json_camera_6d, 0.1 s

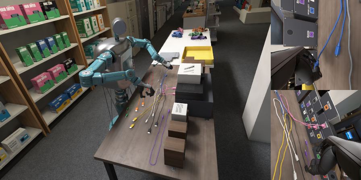R 91 57 1159, 16 95 27, 98 -18 5, 18, tips 17 24 106, 17 70 108, 6 43 74. L 385 -236 1759, 53 39 75, -70 -30 65, 1, tips 18 -34 106, 18 -57 108, 6 -44 71. Base. Camera 830, -12 -84 -52
{"right": {"position": [0.091, 0.057, 1.159], "rotation": [-0.098, -0.253, 0.963, 0.983, -0.176, 0.054], "gripper": 0.018, "thumb": [0.017, 0.024, 0.106], "index": [0.017, 0.070, 0.108], "middle": [0.006, 0.043, 0.074]}, "left": {"position": [0.385, -0.236, 1.759], "rotation": [-0.476, 0.873, -0.109, -0.698, -0.300, 0.650], "gripper": 0.001, "thumb": [0.018, -0.034, 0.106], "index": [0.018, -0.057, 0.108], "middle": [0.006, -0.044, 0.071]}, "base": [0.000, 0.000, 0.000]}

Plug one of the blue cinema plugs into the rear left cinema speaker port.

{"right": {"position": [0.091, 0.057, 1.159], "rotation": [-0.098, -0.253, 0.963, 0.983, -0.176, 0.054], "gripper": 0.017, "thumb": [0.017, 0.024, 0.107], "index": [0.017, 0.069, 0.108], "middle": [0.006, 0.044, 0.074]}, "left": {"position": [0.376, -0.252, 1.722], "rotation": [-0.578, 0.816, 0.006, -0.537, -0.386, 0.750], "gripper": 0.000, "thumb": [0.020, -0.049, 0.098], "index": [0.022, -0.042, 0.099], "middle": [0.006, -0.044, 0.068]}, "base": [0.000, 0.000, 0.000]}
